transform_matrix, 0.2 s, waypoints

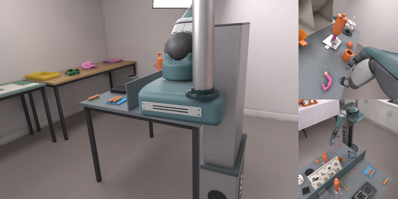R 149 -683 143, 18 -1 -98, -15 -99 -2, 15, tips 15 26 124, 15 68 126, 6 43 75. Base. Camera -205 718 536, 47 -83 -31, -88 -47 -7
matrix: 0.972 -0.147 0.182 0.149 -0.147 -0.989 -0.009 -0.683 0.181 -0.018 -0.983 0.143; gripper: 0.015; thumb: 0.015 0.026 0.124; index: 0.015 0.068 0.126; middle: 0.006 0.043 0.075
base: 0.000 0.000 0.000

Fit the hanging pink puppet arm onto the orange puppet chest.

matrix: 0.921 -0.274 0.276 0.152 -0.260 -0.962 -0.086 -0.689 0.289 0.007 -0.957 0.106; gripper: 0.014; thumb: 0.015 0.026 0.125; middle: 0.006 0.043 0.074
